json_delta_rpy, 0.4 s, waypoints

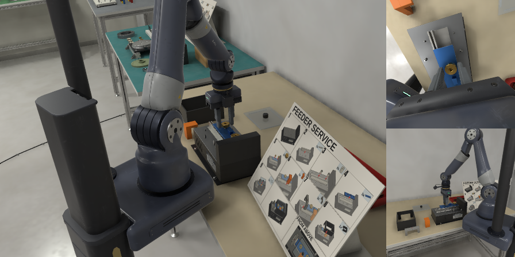R 392 91 976, 0 0 -100, 93 -36 0, 35. Base. Camera -449 -792 1629, 54 69 -48, 75 -66 -10

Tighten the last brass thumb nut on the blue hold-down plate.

{"arm": {"position": {"x": 0.5, "y": 0.6, "z": -0.5}, "rotation": {"roll": 0.0, "pitch": 0.1, "yaw": 54.7}}, "base": {"forward": 0.0, "left": 0.1, "turn_left": 0.0}}
